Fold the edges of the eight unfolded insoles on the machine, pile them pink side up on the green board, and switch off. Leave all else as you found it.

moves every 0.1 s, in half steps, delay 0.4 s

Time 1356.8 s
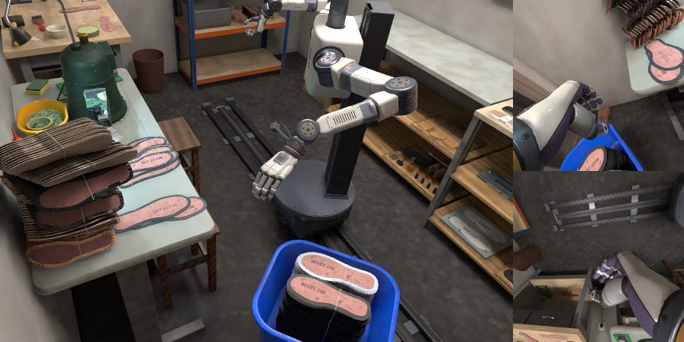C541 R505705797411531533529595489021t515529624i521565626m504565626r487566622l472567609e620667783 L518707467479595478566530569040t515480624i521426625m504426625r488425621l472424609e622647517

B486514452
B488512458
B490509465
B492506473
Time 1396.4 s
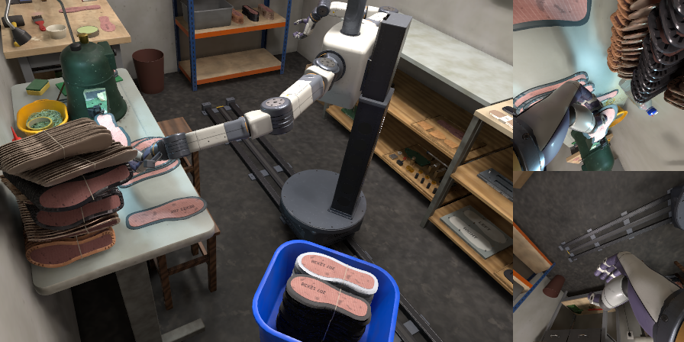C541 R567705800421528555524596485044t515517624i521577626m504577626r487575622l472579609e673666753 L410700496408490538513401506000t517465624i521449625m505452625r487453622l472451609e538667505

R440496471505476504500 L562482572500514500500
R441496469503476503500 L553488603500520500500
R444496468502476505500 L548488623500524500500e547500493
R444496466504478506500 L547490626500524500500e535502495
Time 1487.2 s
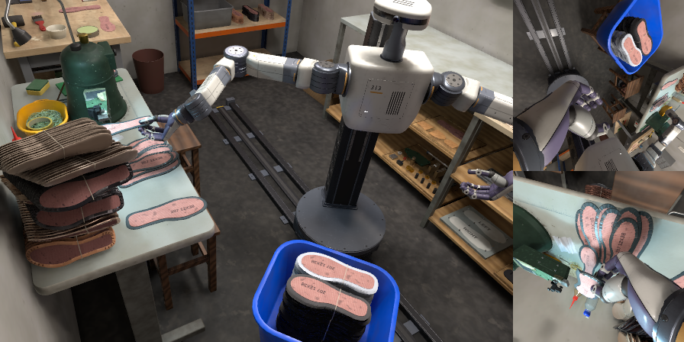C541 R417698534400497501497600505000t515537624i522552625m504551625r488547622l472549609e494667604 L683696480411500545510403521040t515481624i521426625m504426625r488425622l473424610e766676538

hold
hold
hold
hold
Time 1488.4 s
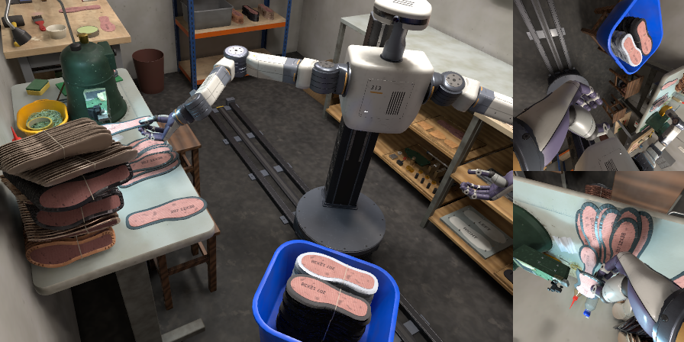C541 R417698534400497501497600505000t515537624i522552625m504551625r488547622l472549609e494667604 L683696480411500545510403521040t515481624i521426625m504426625r488425622l473424610e766676538

R427504490502502511500
R425504491502502511500
R427504491502500511500
R427504491502500511500
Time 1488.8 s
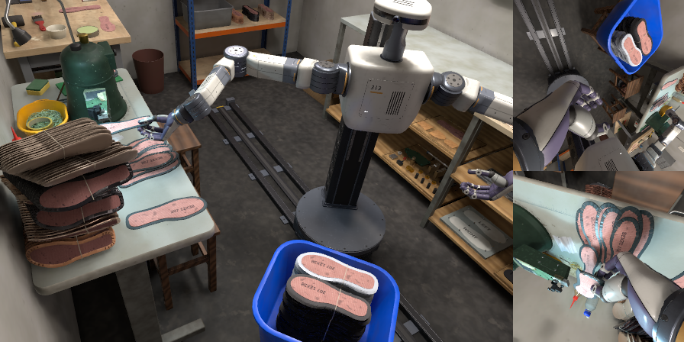C541 R415698534400497501497600505000t515538624i522552625m504552626r488547622l472549609e494667603 L683696480411500545510403521040t515481624i521426625m504426625r488425622l473424610e766676538

R427502490501500509500
R426502487502500507500
R427502485
R427500483
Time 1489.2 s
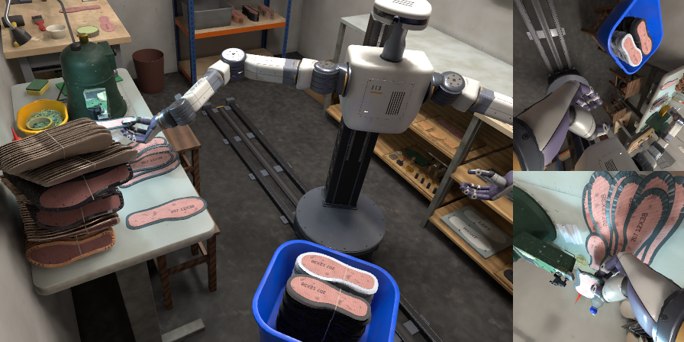C541 R401698532401489502489599507000t515538624i522552625m504552626r488547622l472549609e492666594 L682696480411500545510403521040t515481624i521426625m504426625r488425622l473424610e766676538

R432500483500500500500
R434500483
R456500487
hold
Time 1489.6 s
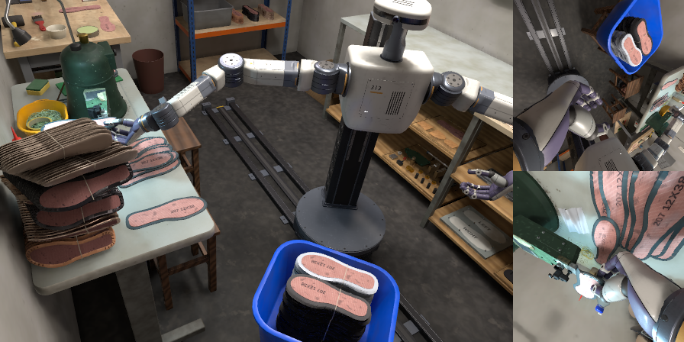C541 R386699529401484502484598508000t515538624i522552625m504552626r488547622l472549609e490667582 L682696480411500545510403521040t515481624i521426625m504426625r488425622l473424610e766676538

R496498501
hold
R500500500
hold
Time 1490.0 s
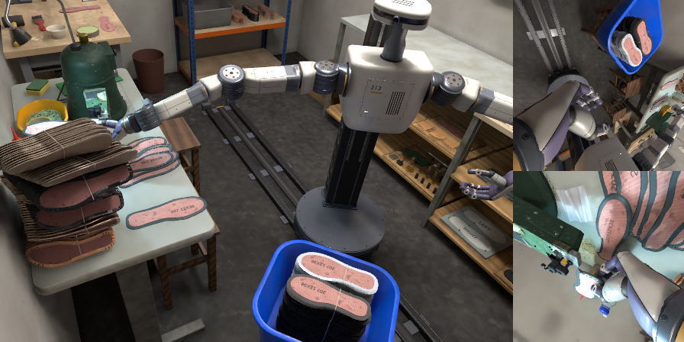C541 R373699526401484502484598508000t515538624i522552625m504552626r488547622l472549609e492670562 L682696479411500545510403521040t515481624i521426625m504426625r488425622l473424610e766676538

R500500500
R500498506500498500500
R500500511500496500500
R499500515500494500500
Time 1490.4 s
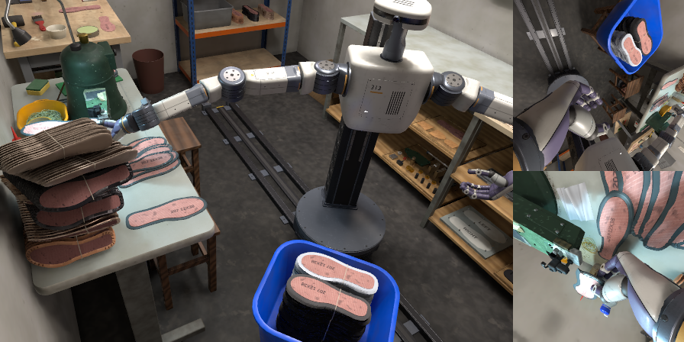C541 R373699526401484502484598508000t515538624i522552625m504552626r488547622l472549609e492670562 L682696480411500545510403521040t515481624i521426625m504426625r488425622l473424610e766676538

R499500515500494500500
R500502511
R502504507500498500500
R500506506500496500500
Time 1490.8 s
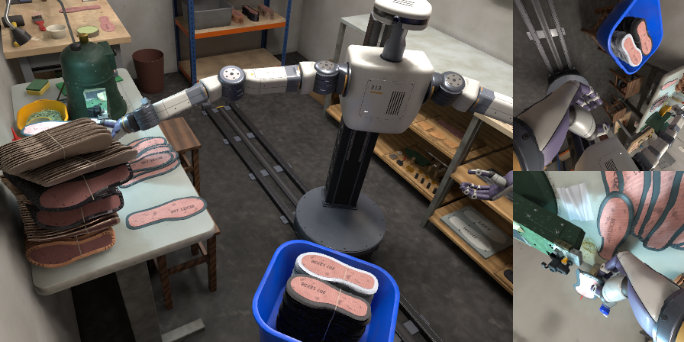C541 R373699527401484500484598508000t515538624i522552625m504552626r488547622l472549609e491669566 L683696480411500545510403521040t515481624i521426625m504426625r488425622l473424610e766676538

R499504508
R500502511500496500500
R500500511500494500500
R499498515500492500500
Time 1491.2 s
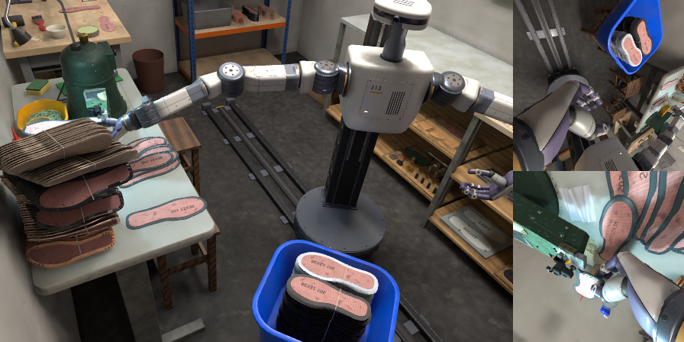C541 R373699529401484498484598507000t515538624i522552625m504552626r488547622l472549609e491669570 L683696480411500545510403521040t515481624i521426625m504426625r488425622l473424610e766676538

R500500511500492500500
R501500515500492500500
R502500511500492500500
R500500511
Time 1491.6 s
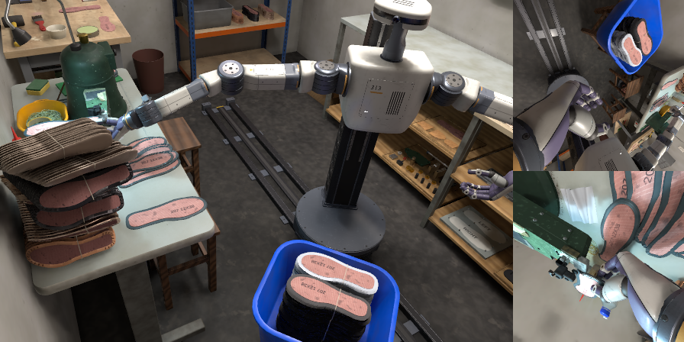C541 R373700531401484495484598507000t515538624i522552625m504552626r488547622l472549609e490668573 L683696480411500545510403521040t515481624i521426625m504426625r488425622l473424610e766676538

R501500504
R499500502500498500500
hold
hold
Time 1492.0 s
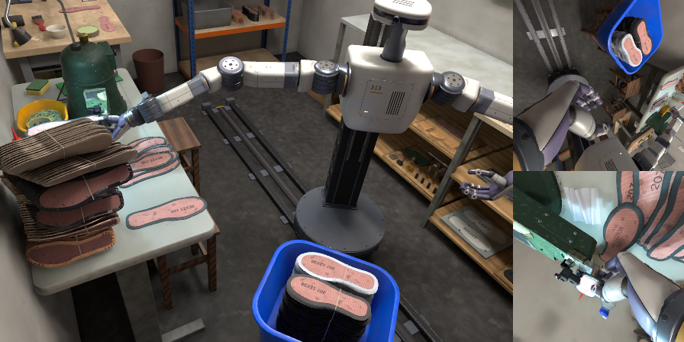C541 R373700533402484489484598506000t515537624i522552625m504552626r488547622l472549609e490667579 L683696480411500545510403521040t515481624i521426625m504426625r488425622l473424610e766676538

hold
R501502503499500502500
R503502503
R505500504499502502500
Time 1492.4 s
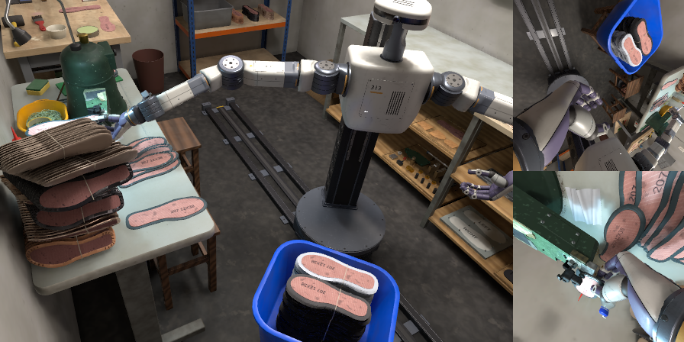C541 R373699534402484488483598506000t515537624i522552625m504551626r488547622l472549609e490667580 L683696480411500545510403521040t515481624i521426625m504426625r488425622l473424610e766676538

R508500501500504500500
R511500500500506500500
R513500500500508500500
R516500501
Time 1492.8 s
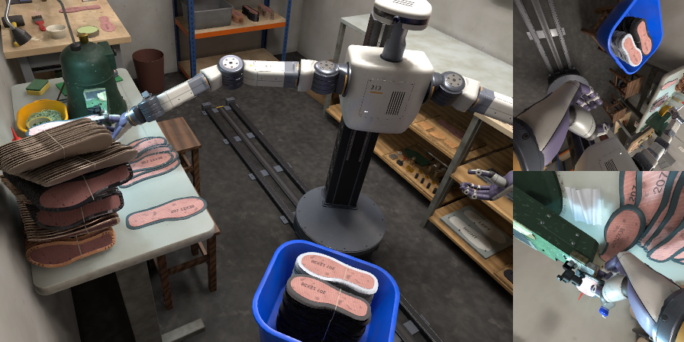C541 R374700534402484487483598506000t515537624i522552625m504551626r488547622l472549609e490667581 L683696480411500545510403521040t515481624i521426625m504426625r488425622l473424610e766676538

R520502505500504500500t502516494i499494498
R520500509
R520500509
R514500507500510500500
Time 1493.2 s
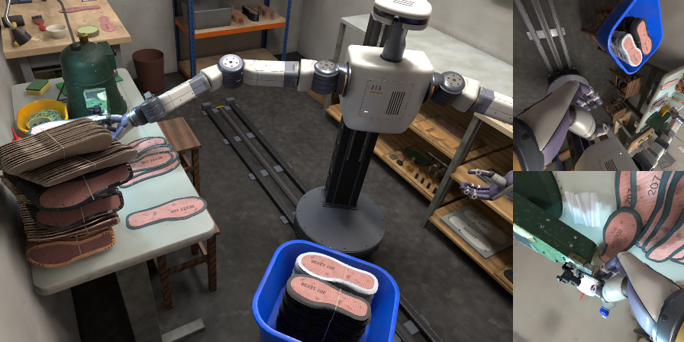C541 R376699534402483492483598506000t515537624i522552625m504551626r488547622l472549609e490667582 L683696480411500545510403521040t515481624i521426625m504426625r488425622l473424610e766676538

R511502504500520500500
R507502498500530500500
R506502496500534500500
R508500494500534500500
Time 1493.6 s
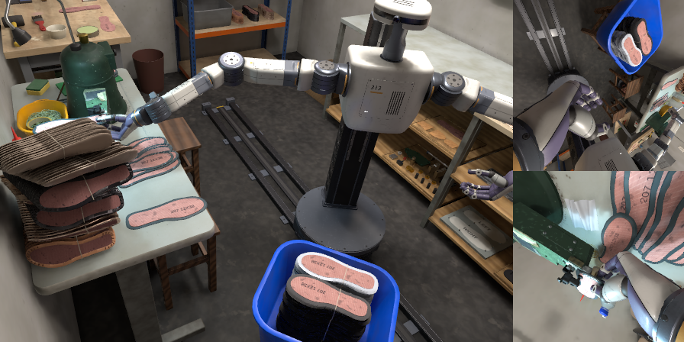C541 R380699536402484493483598507000t516538624i521553626m504551626r488547622l472549609e491666586 L683696480411500545510403521040t515481624i521426625m504426625r488425622l473424610e766676538

R510502495500532500500
R514500496500526500500
R518500498499520502500
R513500500499512502500
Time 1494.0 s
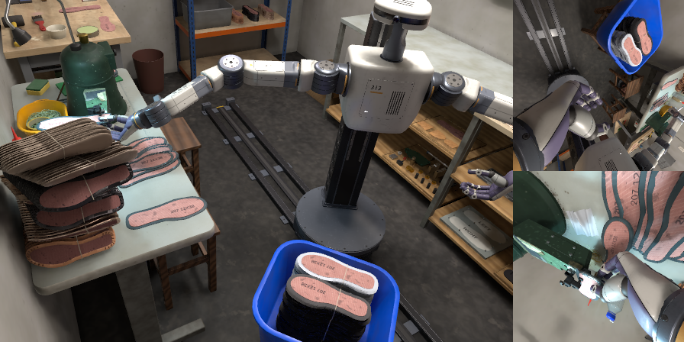C541 R381699536402484513485598510000t516538624i521552625m504552626r488547622l472549609e490668576 L683696480411500545510403521040t515481624i521426625m504426625r488425622l473424610e766676538

hold
hold
hold
hold
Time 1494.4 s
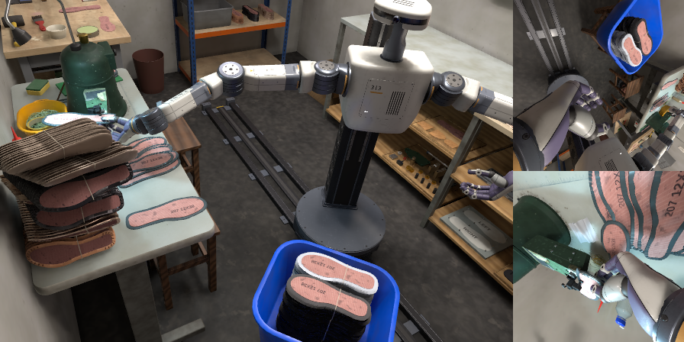C541 R384699537406483529486598512000t516538624i521553626m504552626r488547622l472549609e491669569 L683696480411500545510403521040t515481624i521426625m504426625r488425622l473424610e766676538

hold
hold
hold
hold
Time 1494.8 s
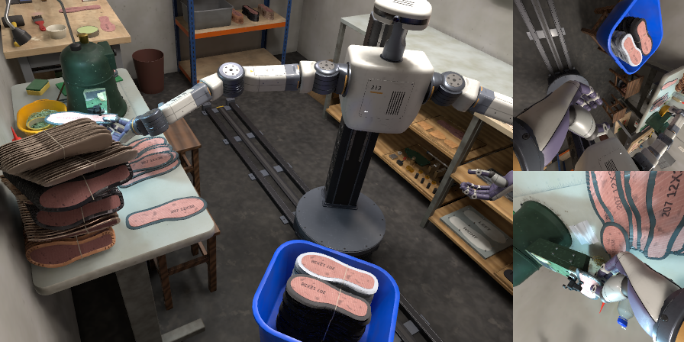C541 R385699537406483530486598512000t516538624i521552626m504552626r488547622l472549609e491669569 L683696480411500545510403521040t515481624i521426625m504426625r488425622l473424610e766676538

hold
hold
hold
hold
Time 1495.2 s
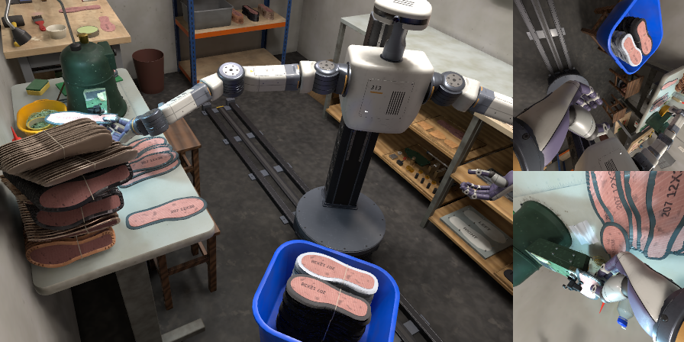C541 R385699537406483530486598512000t516538624i521552625m504552626r488547622l472549609e491669569 L683696480411500545510403521040t515481624i521426625m504426625r488425622l473424610e766676538

Rt500515495m500494497
hold
hold
hold
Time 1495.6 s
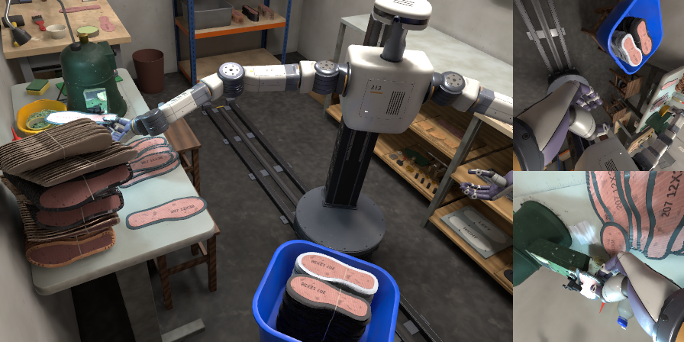C541 R385699537406483530486598512000t516538624i521552625m504551626r488547622l472549609e491669569 L683696480411500545510403521040t515481624i521426625m504426625r488425622l473424610e766676538

hold
hold
hold
hold
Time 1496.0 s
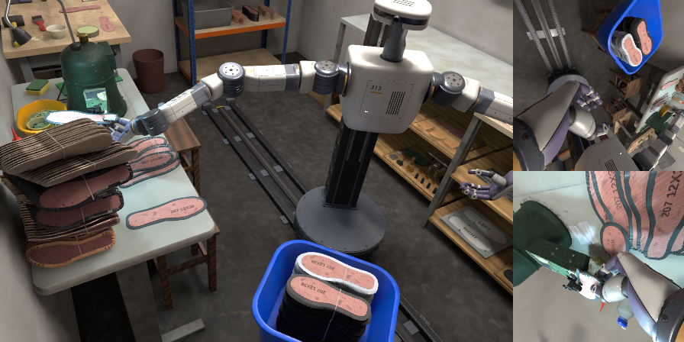C541 R385699537406483530486598512000t516537624i521552625m504551626r488547622l472549609e491669569 L683696480411500545510403521040t515481624i521426625m504426625r488425622l473424610e766676538

hold
hold
hold
hold
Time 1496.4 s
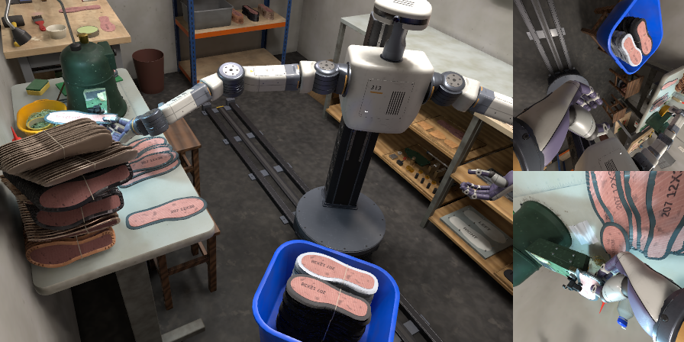C541 R385699537406483530486598512000t516538624i521552625m504551626r488547622l472549609e491669569 L683696480411500545510403521040t515481624i521426625m504426625r488425622l473424610e766676538

hold
hold
hold
hold
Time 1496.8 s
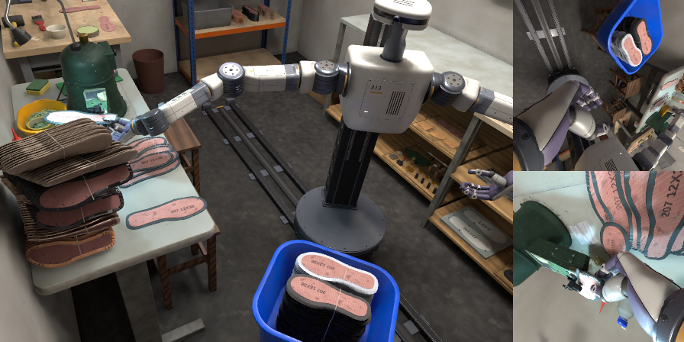C541 R385699537406483530486598512000t516537625i521552625m504551626r488547622l472549609e491669569 L683696480411500545510403521040t515481624i521426625m504426625r488425622l473424610e766676538

hold
hold
hold
hold
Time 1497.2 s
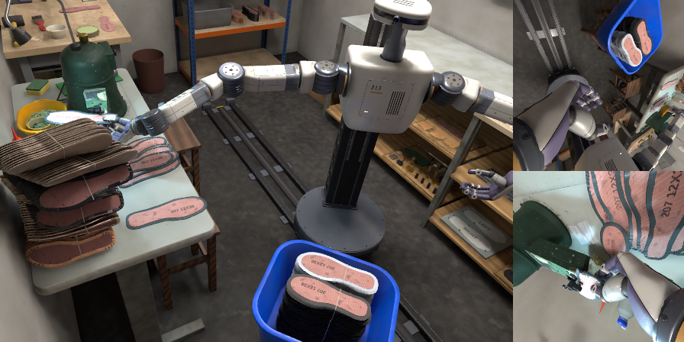C541 R385699537406483530486598512000t516537624i521552625m504551626r488547622l472549609e491669569 L683696480411500545510403521040t515481624i521426625m504426625r488425622l473424610e766676538

hold
hold
hold
hold
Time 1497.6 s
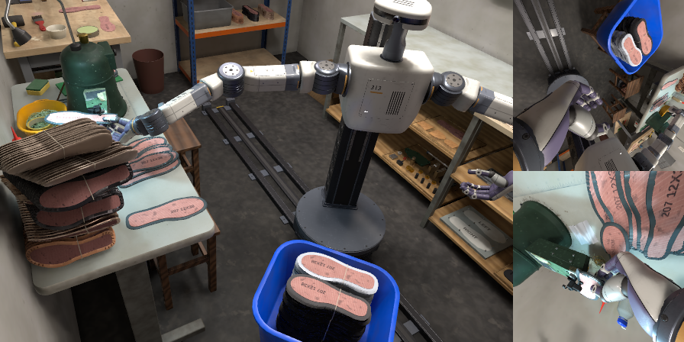C541 R385699537406483530486598512000t516537624i521552625m504551626r488547622l472549609e491669569 L683696480411500545510403521040t515481624i521426625m504426625r488425622l473424610e766676538

hold
hold
hold
hold
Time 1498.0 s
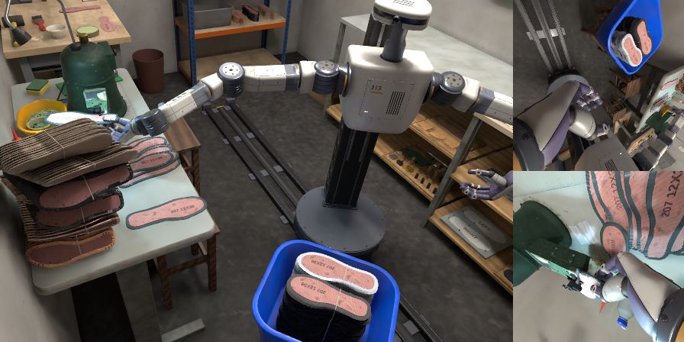C541 R385699537406483530486598512000t516537625i521552625m504551626r488547622l472549609e491669569 L683696480411500545510403521040t515481624i521426625m504426625r488425622l473424610e766676538

hold
hold
hold
hold
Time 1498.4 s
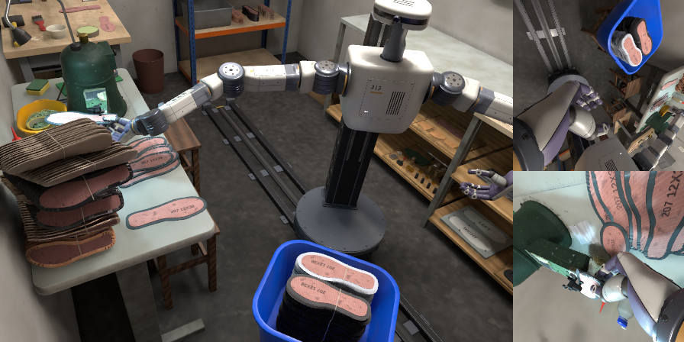C541 R385699537406483530486598512000t516537625i521552625m504551626r488547622l472549609e491669569 L683696480411500545510403521040t515481624i521426625m504426625r488425622l473424610e766676538

hold
hold
hold
hold
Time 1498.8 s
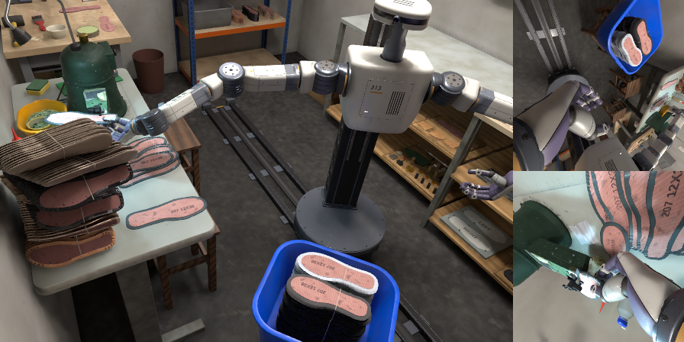C541 R385699537406483530486598512000t515537624i521552625m504551626r488547622l472549609e491669569 L683696480411500545510403521040t515481624i521426625m504426625r488425622l473424610e766676538

hold
hold
hold
hold
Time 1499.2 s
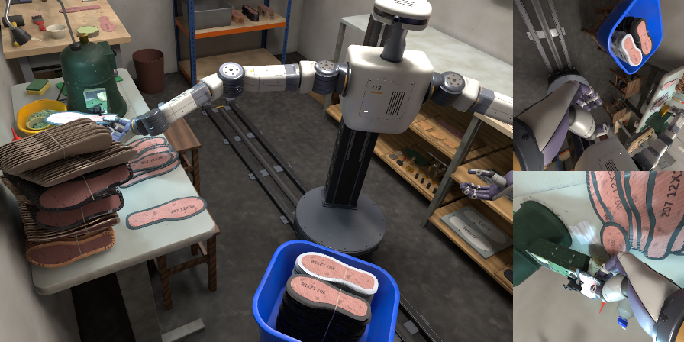C541 R385699537406483530486598512000t515537624i521552625m504551626r488547622l472549609e491669569 L683696480411500545510403521040t515481624i521426625m504426625r488425622l473424610e766676538

hold
hold
hold
hold
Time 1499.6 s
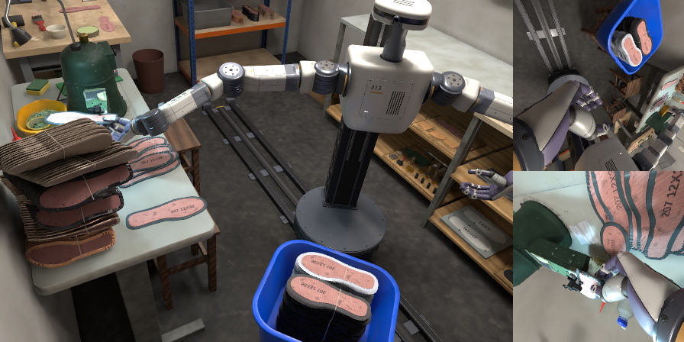C541 R385699537406483530486598512000t515537624i521552625m504551626r488547622l472549609e491669569 L683696480411500545510403521040t515481624i521426625m504426625r488425622l473424610e766676538

hold
hold
R499500502
R499500504
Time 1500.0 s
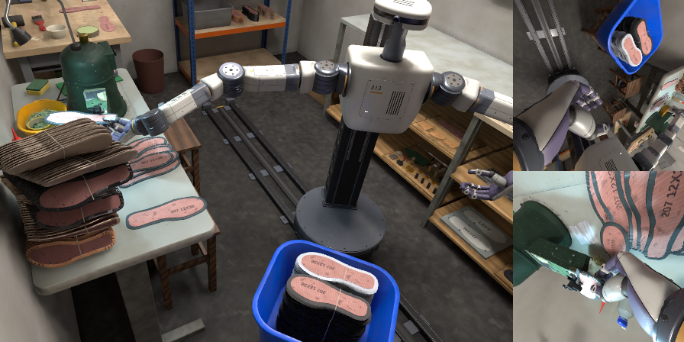C541 R385699537406483530486598512000t515537625i521552625m504551626r488547622l472549609e491669569 L683696480411500545510403521040t515481624i521426625m504426625r488425622l473424610e766676538

R497500503499500497500
R493502502
R489502500501494498500
R487502502500488500500
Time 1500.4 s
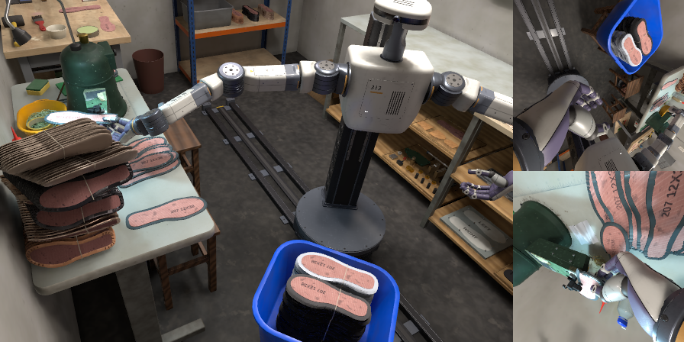C541 R385699537406483530486598512000t515537625i521552625m504551626r488547622l472549609e491669569 L683696480411500545510403521040t515481624i521426625m504426625r488425622l473424610e766676538

R489500502500484500500
R488502504500478500500
R490502503500472500500
R492502504500466500500
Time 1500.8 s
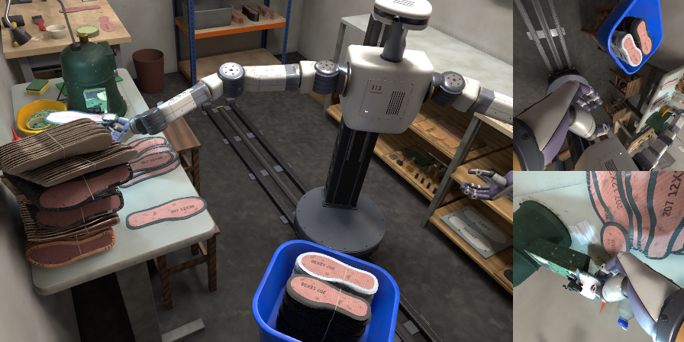C541 R383699537405484527487598512000t515537625i521552625m504551625r488547622l472549609e491668570 L683696480411500545510403521040t515481624i521426625m504426625r488425622l473424610e766676538

R495500502500464500500
R491502501500470500500
R490502499500478500500
R487502495
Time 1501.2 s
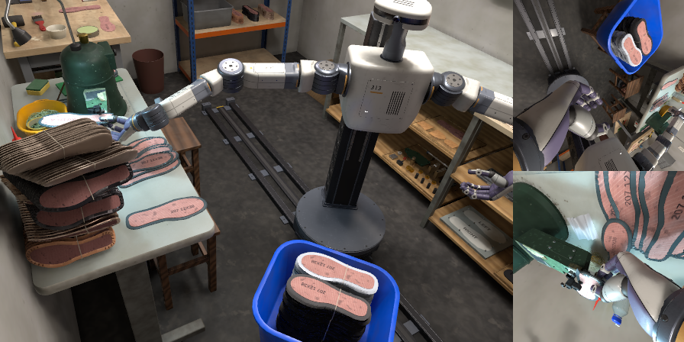C541 R381699537402484512485598509000t515537625i521552625m504551625r488547622l472549609e490667580 L683696480411500545510403521040t515481624i521426625m504426625r488425622l473424610e766676538

R487502495500498500500
R487502494500504500500
R489502494
R487500495501500498500
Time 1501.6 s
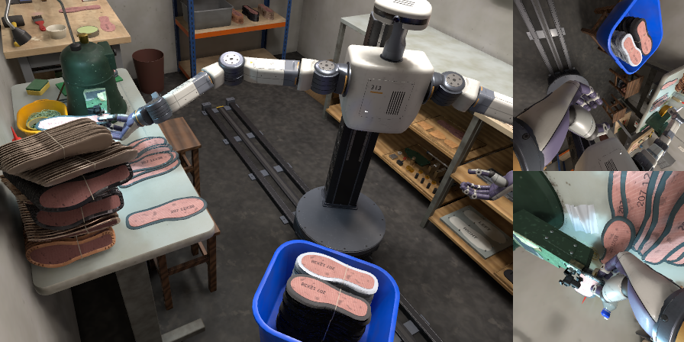C541 R380699536401484494484598507000t515537625i521552625m504551626r488547622l472549609e491666586 L683696480411500545510403521040t515481624i521426625m504426625r488425622l473424610e766676538

R487500495500498500500
R486500497500496500500
R488502498500494500500
R489500500500494500500
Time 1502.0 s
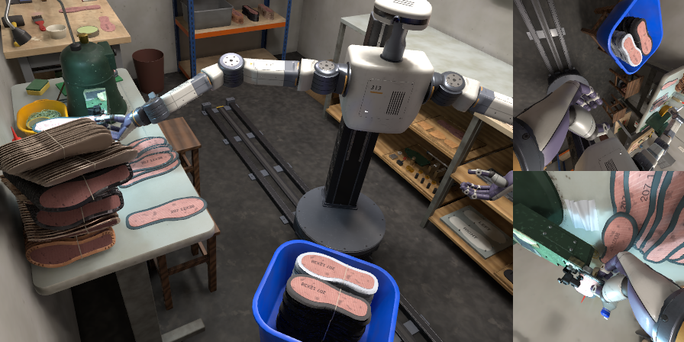C541 R378699535401484495484598507000t515537625i521552625m504551625r488547622l472549609e490667583 L683696480411500545510403521040t515481624i521426625m504426625r488425622l473424610e766676538

R491502501500494500500
R493502502
R496502501
hold
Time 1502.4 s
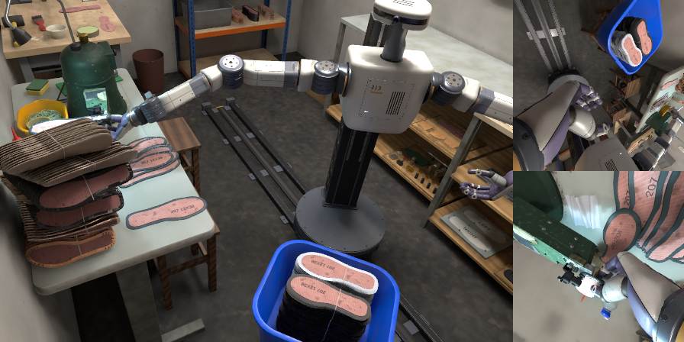C541 R375699535401484493484598507000t515537625i521552625m504551625r488547622l472549609e490667581 L683696480411500545510403521040t515481624i521426625m504426625r488425622l473424610e766676538

hold
hold
hold
hold
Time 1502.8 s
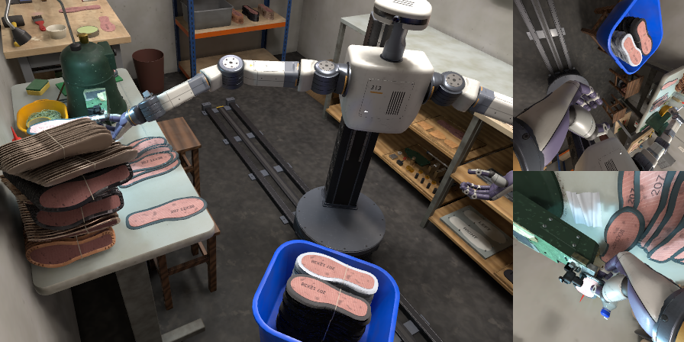C541 R374699535402484490484598506000t515537625i521552625m504551625r488547622l472549609e490667580 L683696480411500545510403521040t515481624i521426625m504426625r488425622l473424610e766676538

hold
hold
Rt500515494i499495498m500496498
hold
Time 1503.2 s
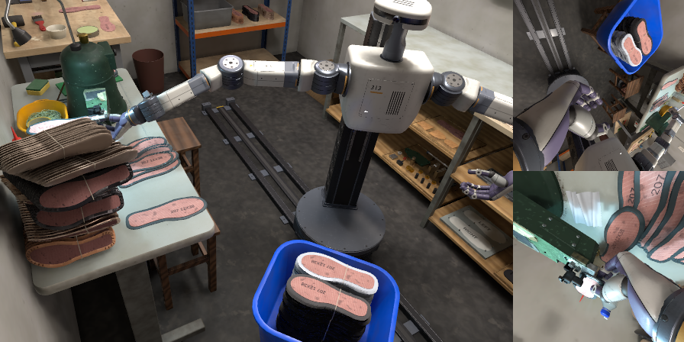C541 R374699535402484490484598506000t515537625i521552625m504551625r488547622l472549609e490667580 L683696480411500545510403521040t515481624i521426625m504426625r488425622l473424610e766676538

hold
hold
hold
R502500501500498500500
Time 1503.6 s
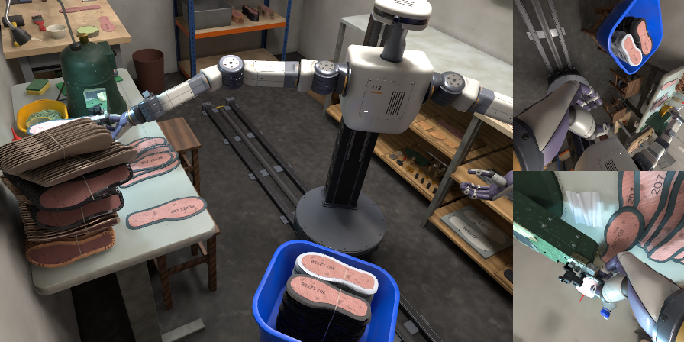C541 R374699535402484490484598506000t515537624i521552625m504551625r488547622l472549609e490667580 L683696480411500545510403521040t515481624i521426625m504426625r488425622l473424610e766676538

R506500502
R510500501499500502500
R510500501499504502500
R514502503500506500500
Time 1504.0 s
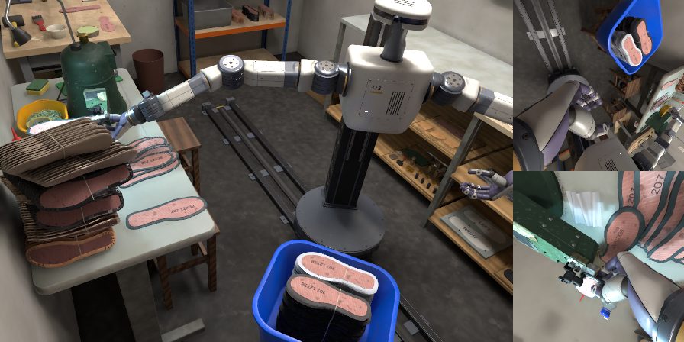C541 R374699535402485490484598506000t515537624i521552625m503551625r488547622l472549609e490667580 L683696480411500545510403521040t515481624i521426625m504426625r488425622l473424610e766676538

R516500503
R519502507500500500500
R519500511
R518502510500504500500
